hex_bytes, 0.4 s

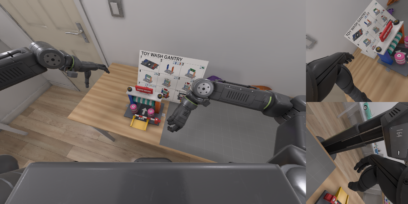R 87 447 180, -42 90 14, -29 2 -96, 35, tips 13 15 105, 20 63 105, 5 63 105, -8 33 55, -18 32 50. L -276 369 380, 0 100 0, -58 0 -82, 81, tips 12 23 95, 18 -102 96, 3 -103 97, -11 -103 94, -24 -97 79. Base. Head 0 56. Camera 623, 0 83 55, 100 0 0

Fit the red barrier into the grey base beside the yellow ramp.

8108237B0800800800900800800800800800800800800800800800800800800800800800800800800800000800800800800800800800800800800800800800800800800800800800800
